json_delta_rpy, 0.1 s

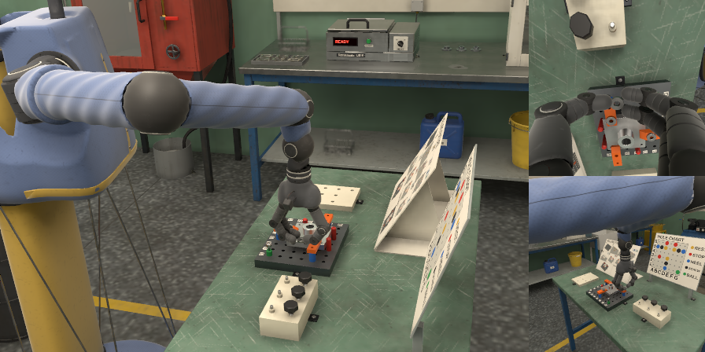R 718 -258 101, -1 -1 -100, -94 34 1, 13, tips 0 -19 158, 15 16 159, -15 18 160. Base. Camera 871 -1677 945, -15 90 -42, 99 14 -6

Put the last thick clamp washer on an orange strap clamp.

{"arm": {"position": {"x": 6.2, "y": 21.2, "z": -0.7}, "rotation": {"roll": -0.1, "pitch": 0.0, "yaw": -0.7}, "grip": 0.06}}
